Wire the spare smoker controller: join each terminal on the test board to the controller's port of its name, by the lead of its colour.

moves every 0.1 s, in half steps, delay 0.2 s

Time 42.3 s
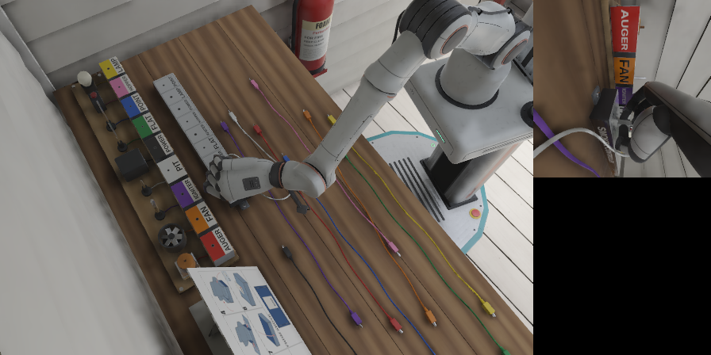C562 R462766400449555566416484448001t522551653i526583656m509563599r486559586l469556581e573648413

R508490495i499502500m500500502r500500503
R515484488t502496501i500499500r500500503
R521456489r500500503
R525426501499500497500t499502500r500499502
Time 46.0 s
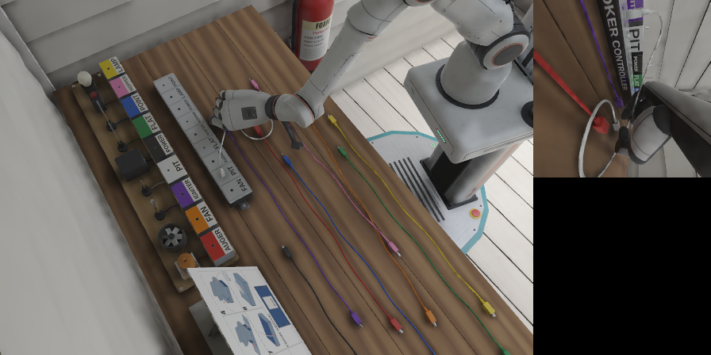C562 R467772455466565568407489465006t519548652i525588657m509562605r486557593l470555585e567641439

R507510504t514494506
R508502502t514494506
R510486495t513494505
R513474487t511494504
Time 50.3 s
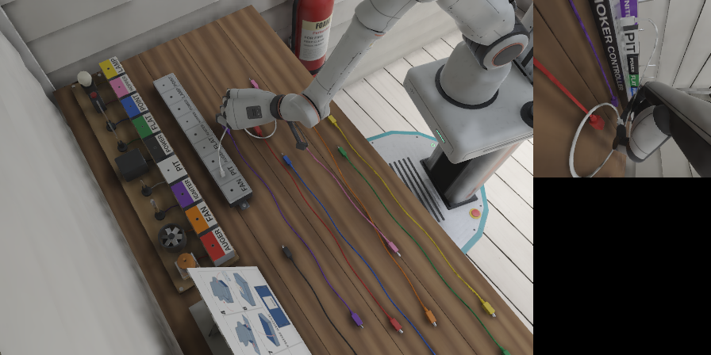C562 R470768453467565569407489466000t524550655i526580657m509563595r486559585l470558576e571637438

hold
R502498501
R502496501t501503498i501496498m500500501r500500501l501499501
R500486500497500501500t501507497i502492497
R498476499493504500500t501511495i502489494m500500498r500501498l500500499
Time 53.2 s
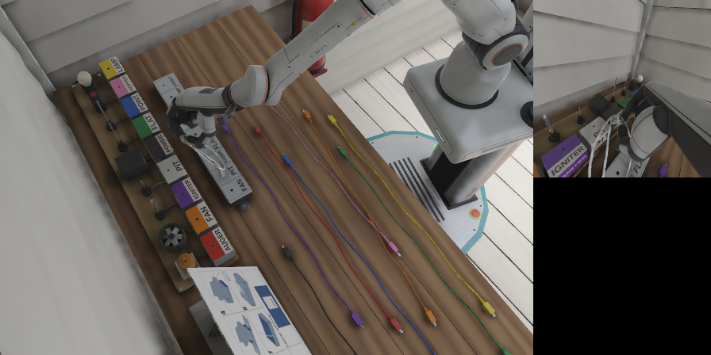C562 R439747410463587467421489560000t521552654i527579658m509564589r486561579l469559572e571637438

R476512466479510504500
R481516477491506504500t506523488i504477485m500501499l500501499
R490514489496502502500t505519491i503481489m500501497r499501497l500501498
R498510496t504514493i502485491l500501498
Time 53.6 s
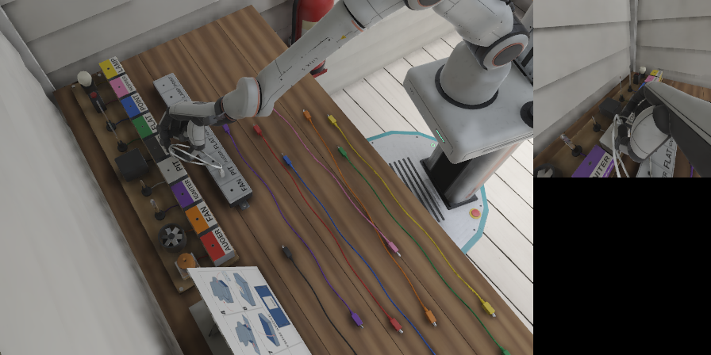C562 R433749402458578455427500568000t521552654i527579658m509564589r486561579l469559572e567642435

Rt505517492i503483490m500500499r499501499l501500500
Rt506519491i504480488m500500501r500500501
Rt505516493i503484491
Rt505513494i503487492
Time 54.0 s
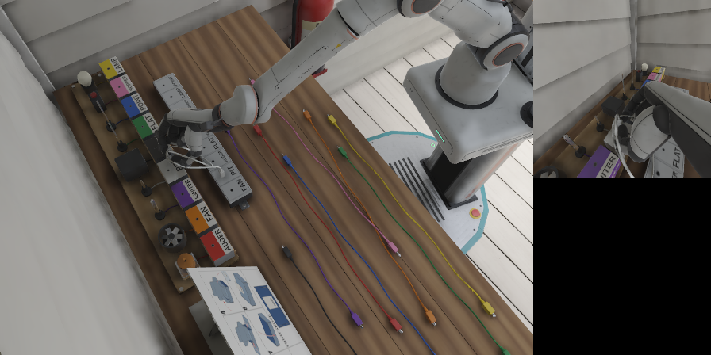C562 R432751401457578454427500569000t521552654i526579658m509565587r485562578l468560571e566644435

R502500501
R498504496498500499500m500499501
R492508490495502497500
R490514489492502498500
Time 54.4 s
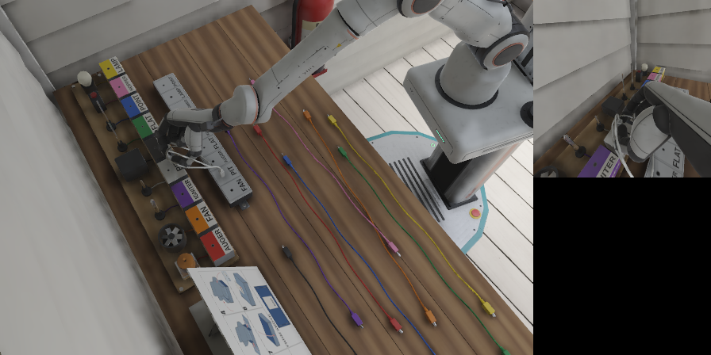C562 R431751400457578454427500569000t522552654i527579658m509565587r486562578l469560571e566644434

R489520491492500498500
R495518497495500497500
R498514499497500498500
R502510501t504516493i502484491r500500501l501499501
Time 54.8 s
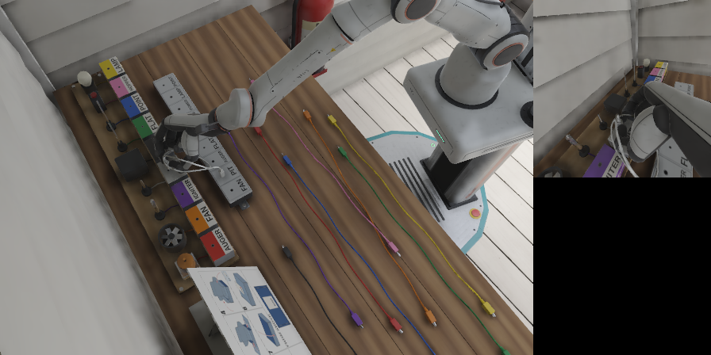C562 R429755398459576450428506569000t523552654i527579657m509564588r486562578l469560571e563648434

R502510501t504519491i503482489
Rt504521490i504479488
Rt505524488i505477486
Rt505526486i506475484
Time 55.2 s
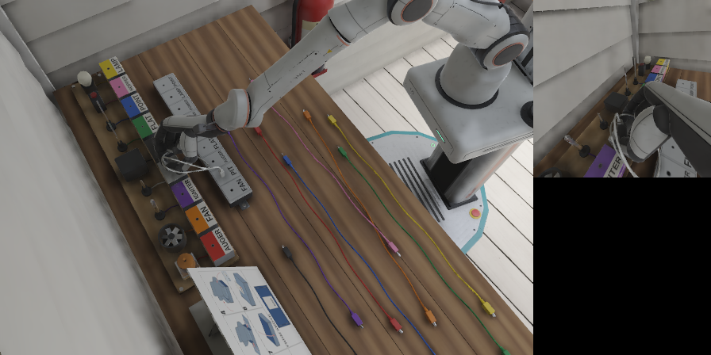C562 R429756398459576450427506569000t523551654i526579657m509564588r486561580l469559572e562648434

Rt505527485i506474483
hold
R503508499
R504506500
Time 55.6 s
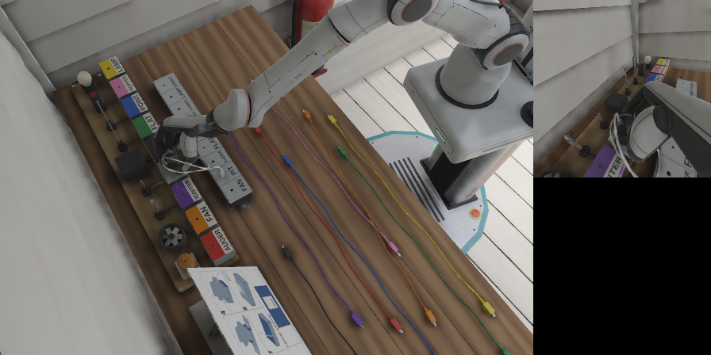C562 R429757398459576450428506569000t523552655i526579657m509564588r486561580l469559572e562649434

R503508499
R503510499
hold
hold
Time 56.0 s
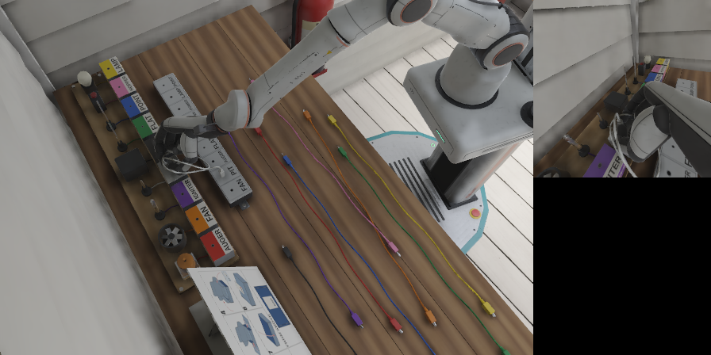C562 R429757398459576450428506569000t523552654i526579657m509564588r486561580l469559572e562649434

R503514499
R503520499
R503524499
R503528499498502499500
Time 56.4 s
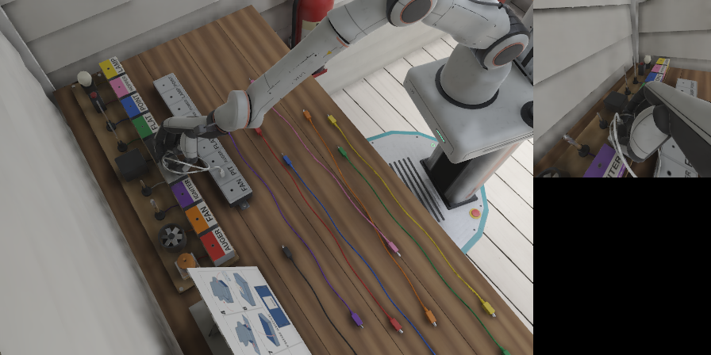C562 R429757398458576450428506569000t523552654i526579657m509564588r486561580l469559572e562649434

R501530498
R502526497
hold
R503518499501500498500
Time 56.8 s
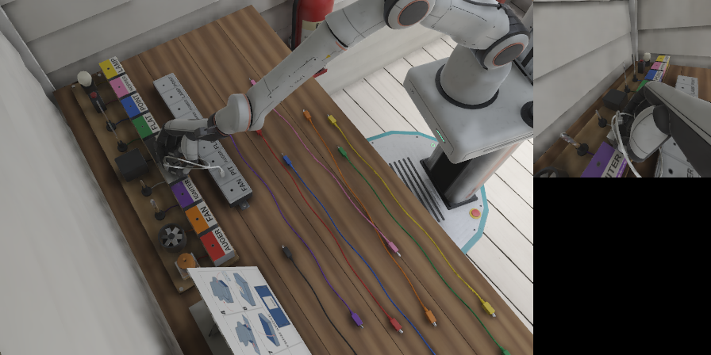C562 R429760398458575449428506569000t524552654i526578656m509564588r486561580l469559572e561651434

hold
hold
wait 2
R503510499
R503504499
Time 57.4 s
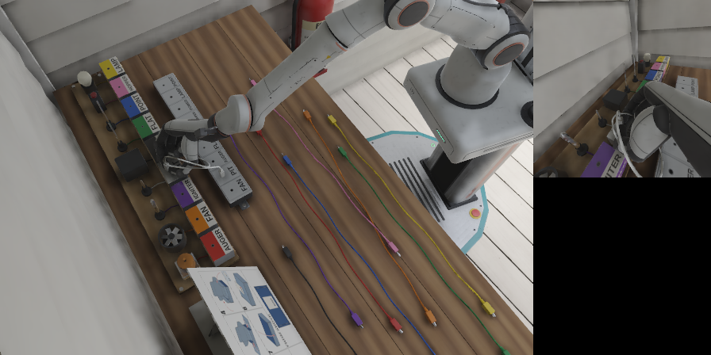C562 R429760398458576450428506569000t524552654i526578656m509564588r486561580l469559572e561651433

R503498499
R503492499
hold
hold
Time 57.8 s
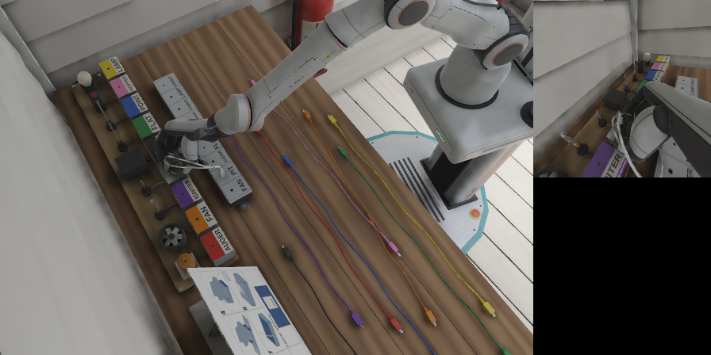C562 R429760398459576450428507569000t523552654i526578657m509564588r486561580l469559572e561650434

R502494501
hold
hold
R502500501
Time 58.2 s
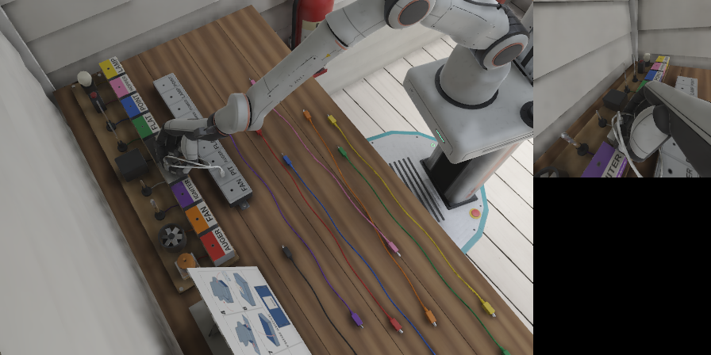C562 R429759398459576450428507569000t523552654i526578657m509564588r486561580l469559572e562650434

R502504501
R502506501
R503510499
hold
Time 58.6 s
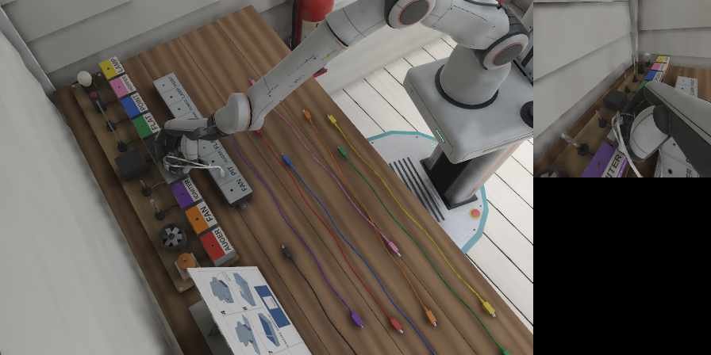C562 R429759398458576450428507569000t523552654i526578657m509564588r486561580l469559572e561650434

hold
R503508499m500500501
R503504499t504519490i504482488m500499504r500499502l501499502
R503502499t502505497i501497496m500497510r500498504l501499505
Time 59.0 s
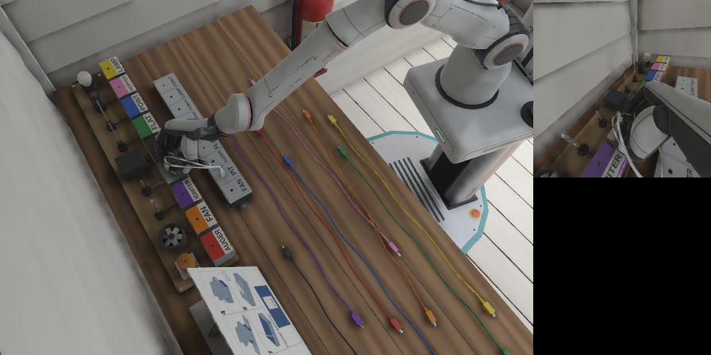C562 R429759398458576450428507569000t523552654i526578657m509564589r486561580l469559572e561650434

R503500499t501495500i499508499m500497511r500497512l502496508
R502490497502500504500t502494501i499509500m499500511r500497510l501497509
R500478496505498508500t501493501i498509501
R500470496505498508500t500497501i499503501m500500503r500500503l500500504
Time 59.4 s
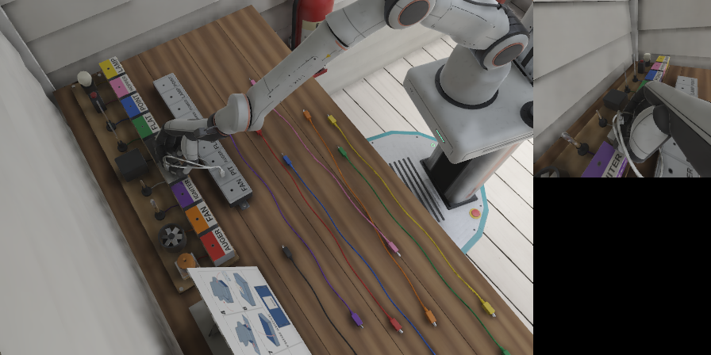C562 R429759397458576450428505569003t524549654i525585656m509561601r486558590l470555581e562650433

R500474496506500506500t500499500m500500502r500500502
R500484496502500504500m500500502
Ri500499500
hold
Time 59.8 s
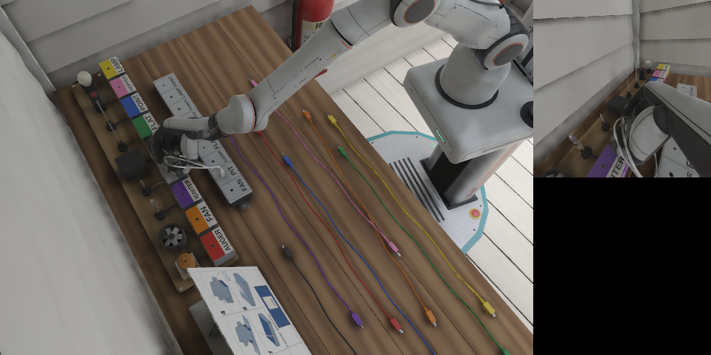C562 R428754396455575452427500569008t524545654i525588657m509561605r486557593l470555585e563648432

hold
Rt500502500i500497499
Rt500505500i501494499
hold
Ri500495500
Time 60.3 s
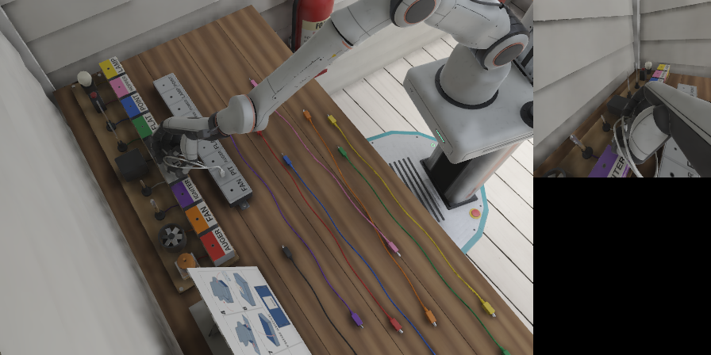C562 R428754396455575452427500569006t524547654i525587657m509561605r486557593l470555585e563648433

Rt500502500i500495500
Rt500502500
Rt500498500i500499500
R502498501t501509496i502490495m500500498r500500498l500501498
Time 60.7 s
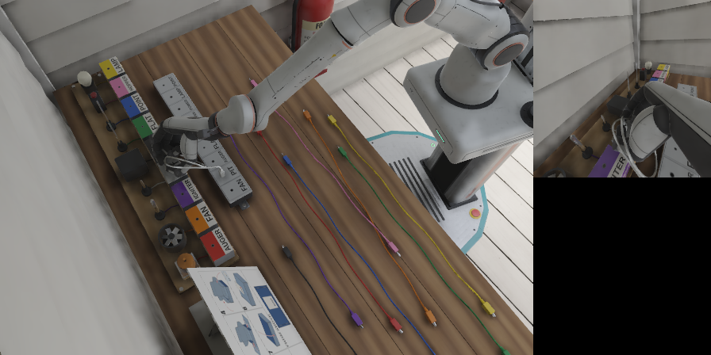C562 R428754396455575452427500569000t524551655i526581657m509561605r486557593l470555585e563648433

Rt503519490i504481489m500500495r500500496l501500496
Rt504526486i505476484r500500496l501501496
Ri505476485m500500495r500500496l501501496
Rm500500495r500500496l501501496
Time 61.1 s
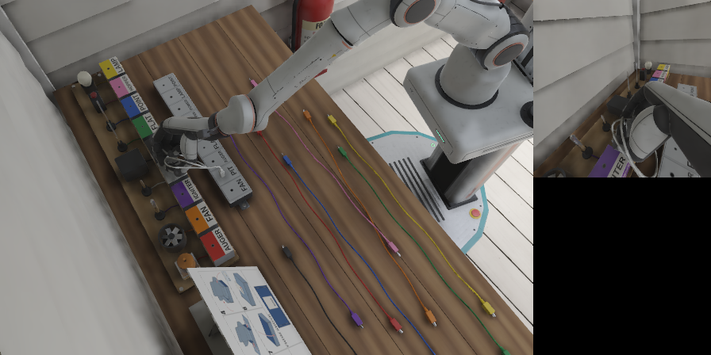C562 R428754396455575452427500569000t524552654i526580656m509561601r486557590l470556581e563648433

Rr500500496
Rt504526486i505475484m500500496r500501496l500501497
Rm500500496r499501496l500501497
hold
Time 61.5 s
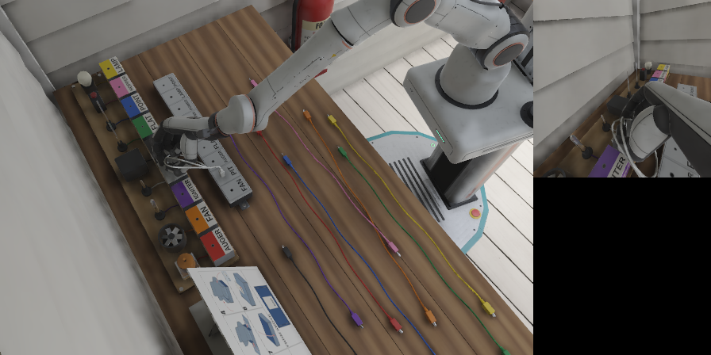C562 R428754396455575452427500569000t524552654i526579657m509561596r486557586l470557577e563648433

R502504501t504526485m500501496r499501497l500501497
R502512501
R502518501
R502524501m500502498r500502498l500501499
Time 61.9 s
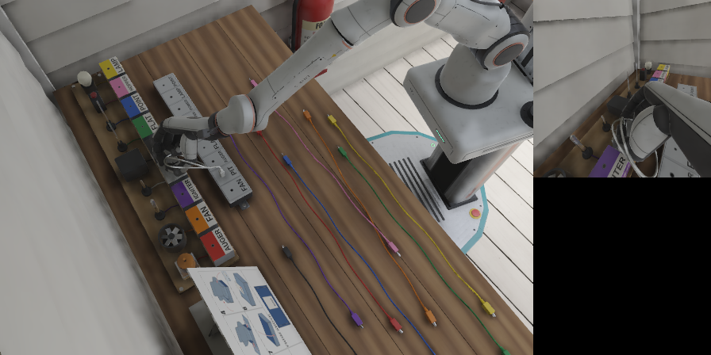C562 R428754396455575452427500569000t524552655i526580657m509562591r486558582l469558574e563648433

R503528502
R503530502
R503528502
R503522502
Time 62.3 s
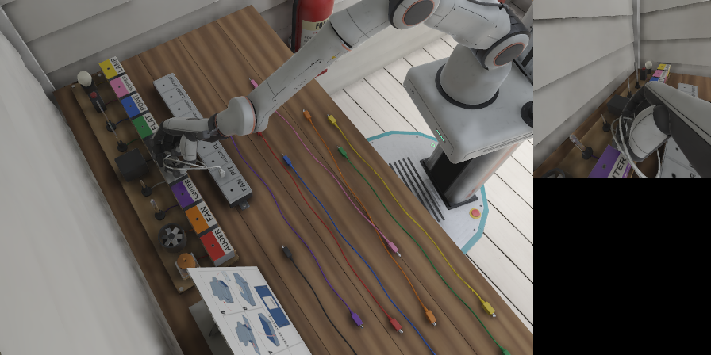C562 R428756396455575452427500569000t526552654i526580657m509564589r486560580l469559572e562650432

R505520503
hold
R506520501501500498500
hold
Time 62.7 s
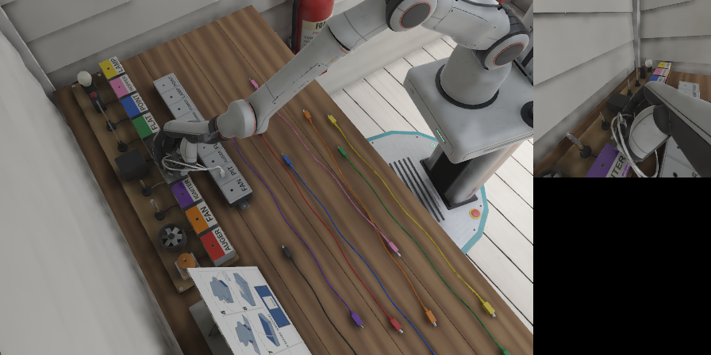C562 R428758396454575452427500569000t526552654i526580657m509564589r486560580l469559572e562650432

R504518500t502526486r500501500
R504514500t501519490i504482489m500499504r500499502l501499502
R504510500t499505497i501496496m500497510r500498505l501498504
R504506500t498495500i499506499m500498509r500497511l501497510
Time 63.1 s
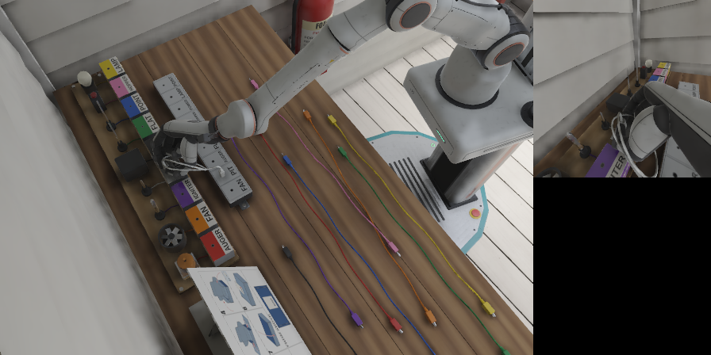C562 R428758396454575452427499569000t526552654i526580657m509564590r486560580l469559573e562650432

R503500502t498493501i499508500m500499511r500498507l501498506
R503488502t498493502i499508502l500499503
R503474502i499504501m500499505r500500503l500500502
R506472501t500499500i500500501m500501503
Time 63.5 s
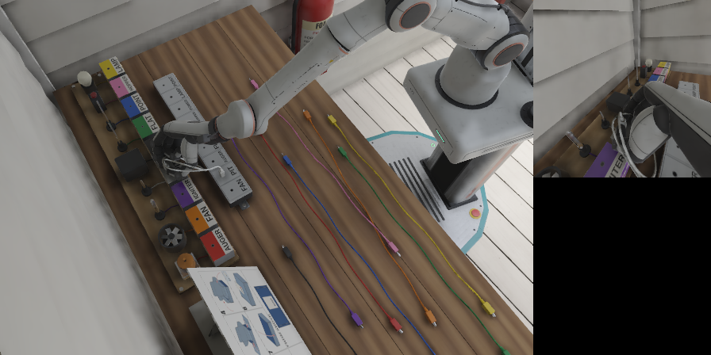C562 R428758396455576452427500569005t525547654i525586656m509561602r486557589l470556581e562650432

R504476500t500501500i500499500r500500503l501500502
R502484501r500500502l501500502
Rr500500502
Rt500500499l500499501
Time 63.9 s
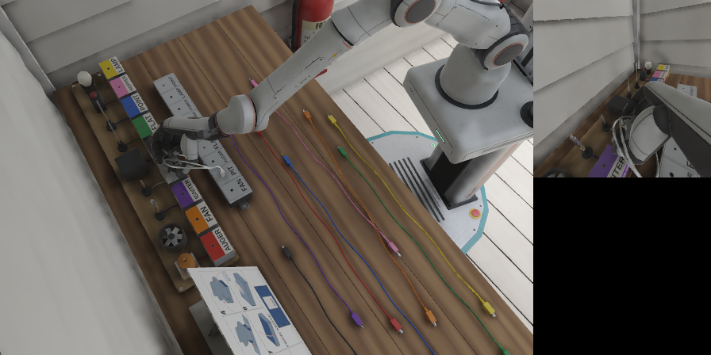C562 R428752396455575452427500569008t524546655i525588657m509562606r486557593l470556583e564647433

hold
Rt500501499i500498499
Rt501504500i501494499
hold
Ri500495500
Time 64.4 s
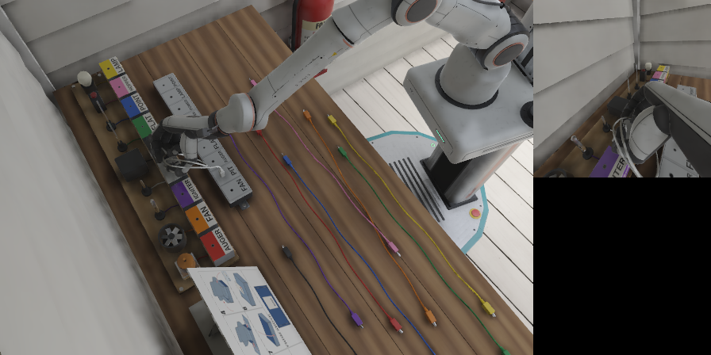C562 R428753396455575452427500569005t524547654i525586656m509562606r486557594l469555584e564647433

Rt500503500i500496500
Ri500495500
Rt500503500i501495500
Rt500503500i501495500
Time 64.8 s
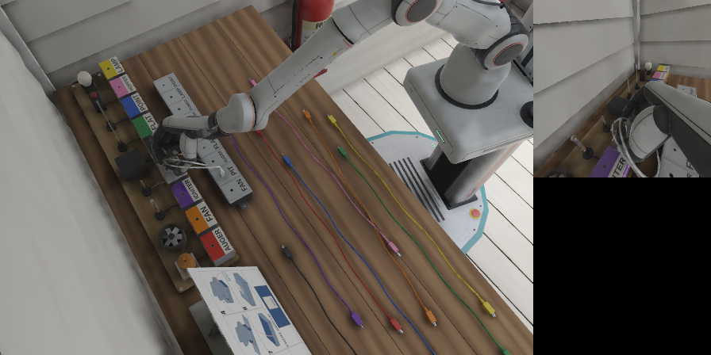C562 R428753396455575452427500569000t525552654i526580657m509562606r486557594l469555584e564647433

Rt500506498i501494497m499500498r500500499
Rt502516492i503484490m500499495r500500496l501501497
Rt503526485i505476483l501501496
Rt504527484i506474482m500500495r500500496
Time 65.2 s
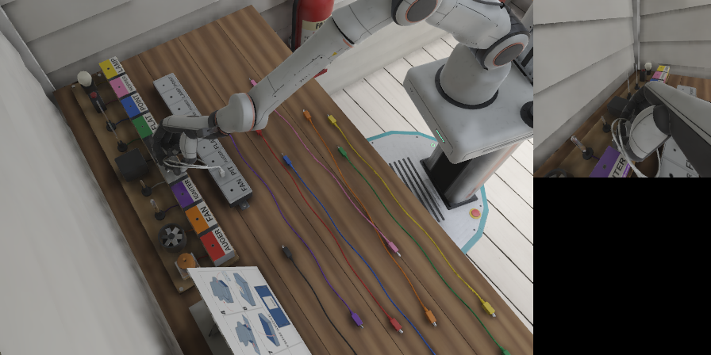C562 R428752396455575452427500569000t524552655i526579658m509562602r486557591l470556583e564647433

Rm500500495r500500496l501501496
Rr500500496
Rm500500496r500501496l501501497
Rm500500496r500501496l500501497
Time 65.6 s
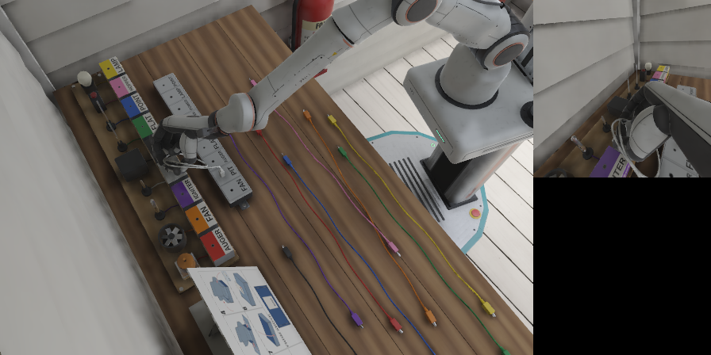C562 R428752396455575452427500569000t524552655i526579658m509562597r486557587l470557578e564647433

R502504501
R502510501m500500496r499501496l500501497
R502516501
R502522501m500501497r499501497l500501498
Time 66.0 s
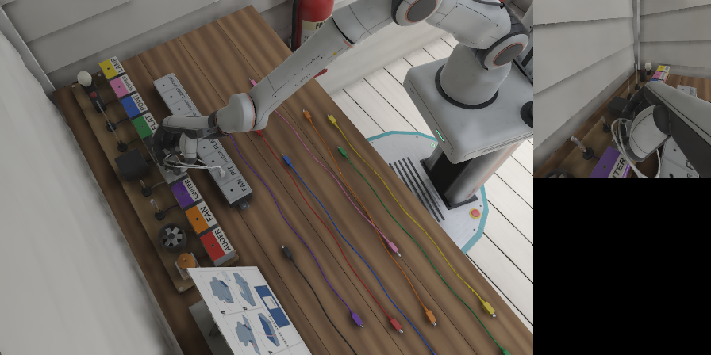C562 R428752396455575452427500569000t525552655i526579658m509562593r486558583l470558575e564647433

R502528501
R502526501m500502498r500502498l500501499
R504528500
R504534500
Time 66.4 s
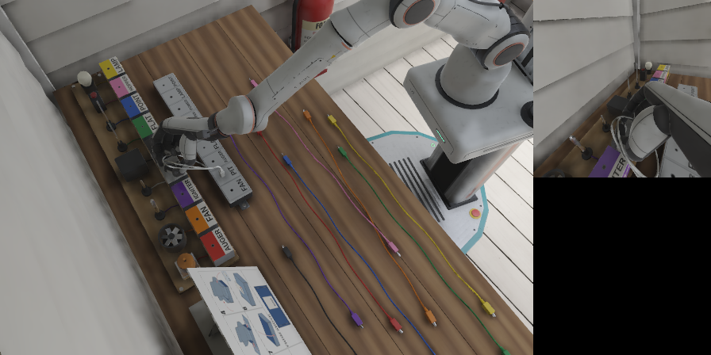C562 R427754397454575452427499569000t528552655i526579657m509563590r486559580l469559573e563649432

R504540500
R506544499
R502536497
hold
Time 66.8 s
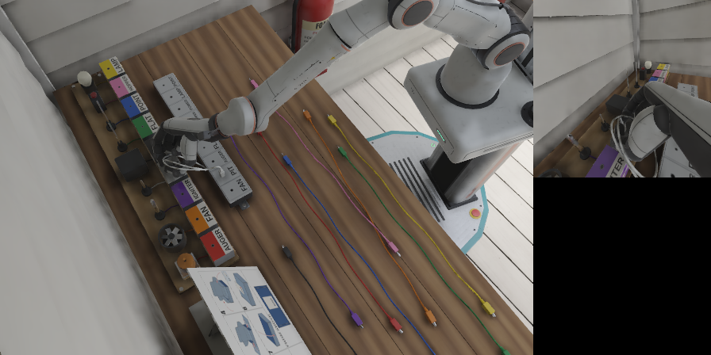C562 R428757397454575452427499569000t529551654i526579656m509564589r486560579l469560572e562650432

hold
R501530498497500493500
R501530498494500491500
R500530500491500492500
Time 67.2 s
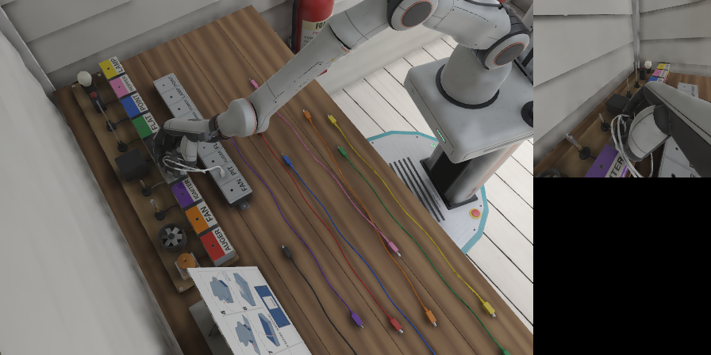C562 R428757397455575452427501569000t529551654i526578656m509564589r486560579l469560572e562650432

R503530499491500495500
R506532499499500502500t499528486i505475485r499501500
R507530497505500508500
R509530494509500508500
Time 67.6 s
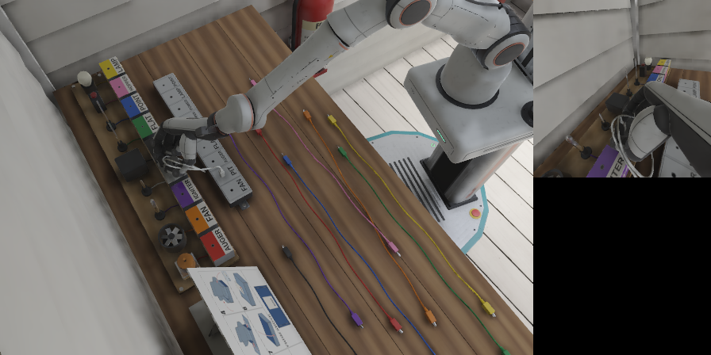C562 R428757397454573450427501569000t530551654i526578656m509564589r486560580l469560572e562650433

R507530493512500507500
R504528493511500502500
R503528495509500494500
R500530496501500487500
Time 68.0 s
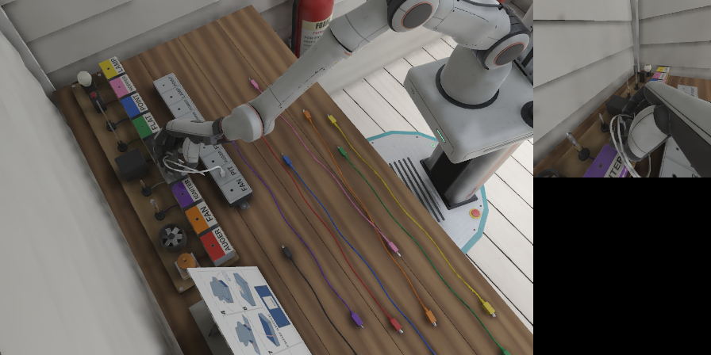C562 R428757397450575456428492569000t530552654i527579656m509564589r485561580l469560573e562650431

R499530497493500484500
R499530497494500491500
R501530498494498499500
R504530498496498500500
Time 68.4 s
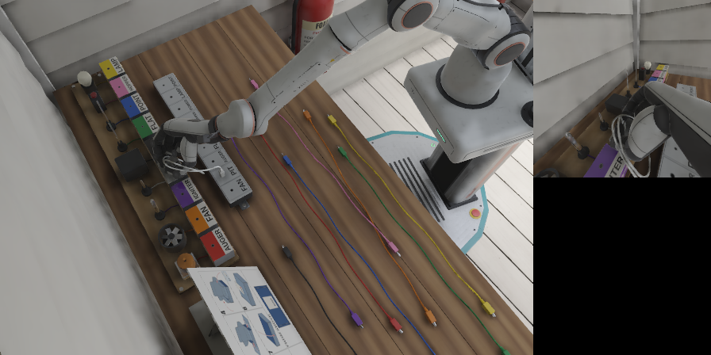C562 R428757397454576454428498569000t530551654i527578656m509564589r485561580l469560573e562650432

hold
hold
R502522497t500527486
R502516497t498520490i503483489m500499504r500499502l501499502
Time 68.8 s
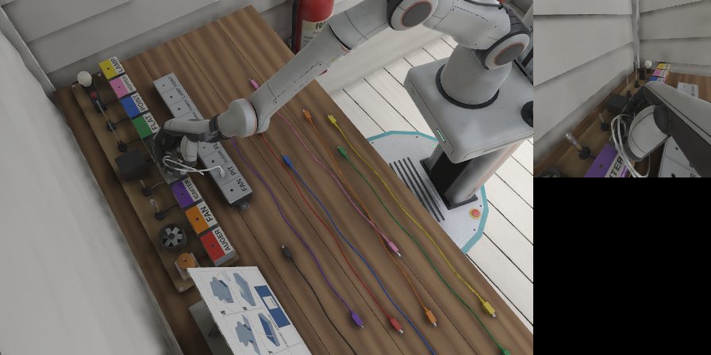C562 R428757397454575453427499569000t530551654i527578656m509564589r485561580l469560573e562650432

R502510497t496505497i500498497m500497510r500499505l501498504
R502504497t495495500i498509500m500499510r501497512l501497510
R502500497t495492501i498510501m499500509l501498506
R504496500t496491501i498510501m499501506l500499503
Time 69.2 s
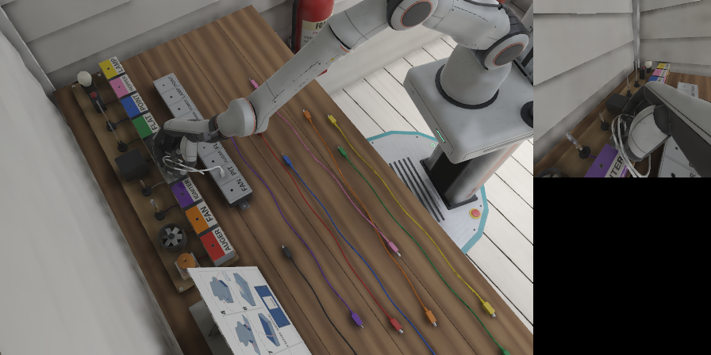C562 R428757397455576453427499569000t527551653i526581655m509561598r486559586l469557578e562650432

R509486508t498496501i499504501m500500503r500500503l500500502
R519480519t500499500i500501500m500500503
R529468529504498500500t500501500i500499500l501500502
R537456535512494500500m500500502l501500502
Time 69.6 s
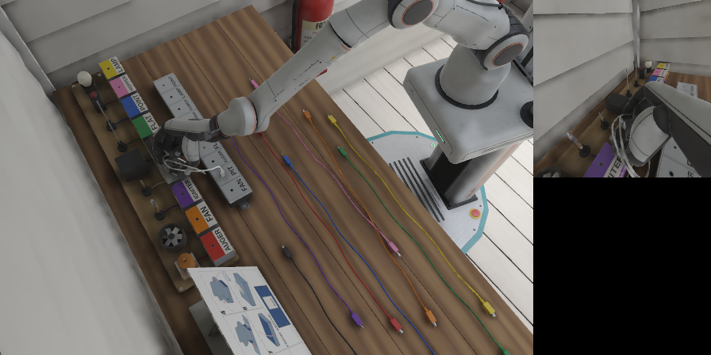C562 R430755398455576452427500569011t524544655i525590657m509562603r486557593l469556583e564647433

R538456530523488497500t500501500l501499501
R537466523531484496500l500499501
R539478521533482497500i500499500
R543486522533482497500
